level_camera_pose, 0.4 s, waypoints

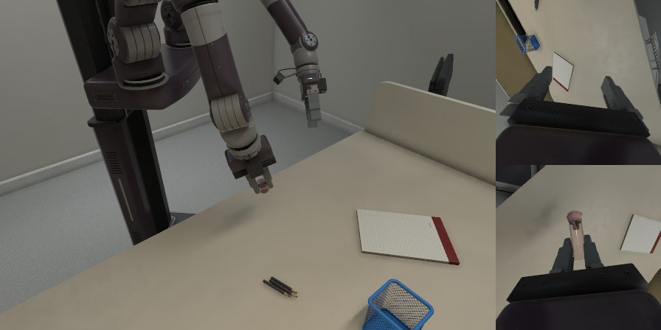R 19 457 591, 26 94 23, 93 -31 19, 23. L 177 410 822, 9 78 -62, 11 61 78, 94. Camera 604, -2 56 83, 100 3 0
R505614398526594523593469519023 L544603456509578438511561578094

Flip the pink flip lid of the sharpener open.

R510613408545585527589461474000 L550605447511580440540551576094
